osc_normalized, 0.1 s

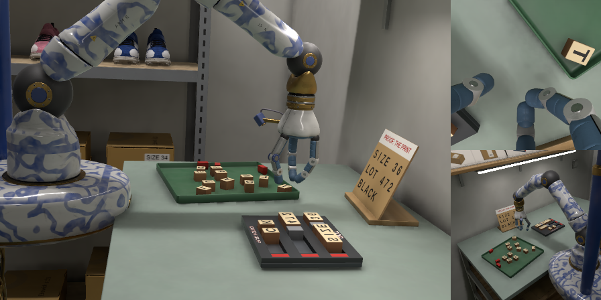R 583 24 72, -1 0 -100, 89 46 -1, 24, tips 0 -43 146, 7 4 147, -7 4 147. Base. Camera 259 -1115 372, 14 97 -21, 99 -14 5

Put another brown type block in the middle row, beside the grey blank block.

[0.020, 0.135, -0.020, -0.008, -0.001, 0.073, 0.67, 0.000, 0.000, 0.000, 0.000, 0.000, 0.000, 0.000, 0.000, 0.000, 0.000, 0.000, 0.000]
